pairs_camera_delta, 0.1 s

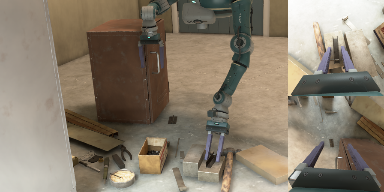R 38 -136 1905, 9 94 33, -93 -4 35, 80. L 256 232 1612, -21 95 -22, -89 -9 46, 32. Camera 841, -8 -94 -34

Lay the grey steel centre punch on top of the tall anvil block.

R: position x=+0 y=+0 z=+0 | L: position x=-1 y=-3 z=-1 rotation rx=+0.0 ry=+0.0 rz=+0.1
